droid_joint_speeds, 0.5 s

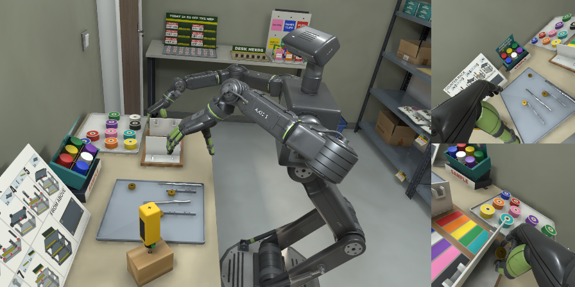R joints 81 45 -89 72 95 -45 9, 620 -218 889, -9 24 -97, 94 33 -1, 20, tips 15 23 124, 16 72 126, 6 43 74, -10 40 66, -22 40 59. L joints -1 109 28 123 97 -72 43, 393 325 1130, 0 0 -100, -100 0 0, 96, tips 15 12 123, 21 -106 124, 4 -106 125, -13 -107 122, -28 -104 102. Torso joints 393. Base. Camera 303 1178 1652, 2 -87 -50, -99 -8 9

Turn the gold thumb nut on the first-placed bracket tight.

[0.00, 0.00, 0.00, 0.00, 0.00, 0.00, 0.00, 1.00, 0.004, 0.042, -0.012, 0.004, -0.047, -0.013, 0.001, 0.000, -0.004, 0.000, 0.000, -0.004, 0.001, 0.000, -0.002, 0.00, 0.00, 0.00, 0.00, 0.00, 0.00, 0.00, 0.00, 0.000, 0.000, 0.000, 0.000, 0.000, 0.000, 0.000, 0.000, 0.000, 0.000, 0.000, 0.000, 0.000, 0.000, 0.000, 0.000, 0.000, 0.000, 0.000]
